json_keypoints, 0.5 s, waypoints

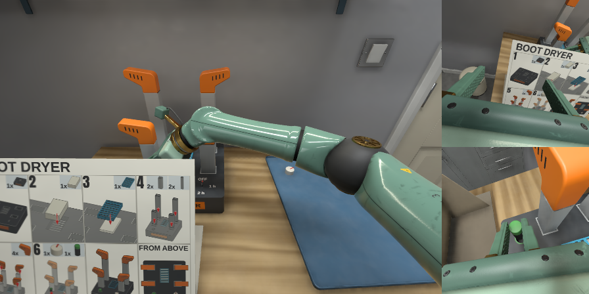R 633 99 150, 23 75 -62, 96 -29 0, 22. L 428 410 289, 82 -23 -53, -27 -96 0, 106. Base. Head -10 34. Camera 185 -16 495, 81 -15 -56, -18 -98 0
{"right": {"points": [606.1, 8.6, 224.6, 613.1, 104.9, 150.4, 653.4, 92.7, 150.3]}, "left": {"points": [329.5, 436.8, 352.2, 410.7, 348.9, 288.6, 444.4, 470.3, 288.5]}, "base": [0.0, 0.0, 0.000], "head": [-0.178, 0.600]}

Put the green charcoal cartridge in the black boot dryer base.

{"right": {"points": [606.0, 8.6, 218.7, 623.7, 101.7, 144.4, 642.9, 95.9, 144.3]}, "left": {"points": [329.6, 437.5, 352.5, 410.6, 349.7, 288.5, 444.1, 471.1, 288.3]}, "base": [0.0, -0.1, 0.000]}
